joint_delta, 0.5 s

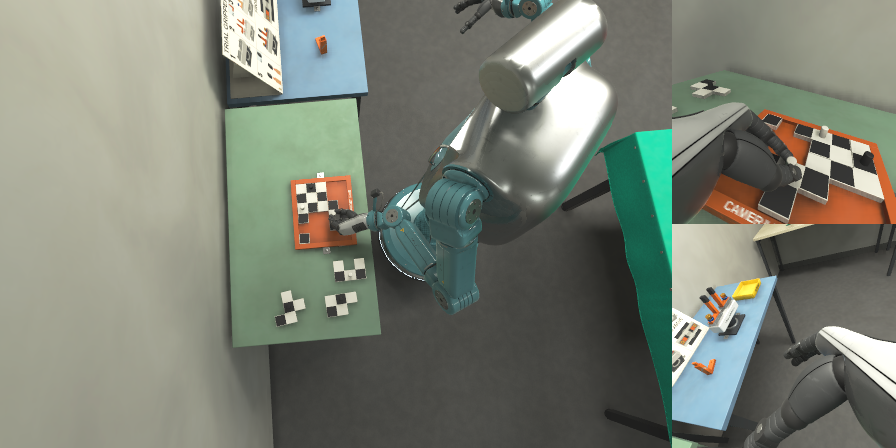R joints -28 18 44 143 51 -76 73, 319 -371 247, 51 63 -59, 54 -77 -35, 96, tips 15 -12 123, 21 106 124, 4 106 125. L joints -33 22 -17 115 -56 -56 151, 308 314 42, 74 -14 -66, -19 -98 -1, 1, tips 15 -36 125, 15 -60 126, 6 -44 66. Torso joints 408. Base. Camera 97 578 1399, 14 -17 -98, -82 -58 -1

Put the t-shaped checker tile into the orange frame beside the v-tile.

L505496499483493508510499t501495499i501505499m500500500 B500500500
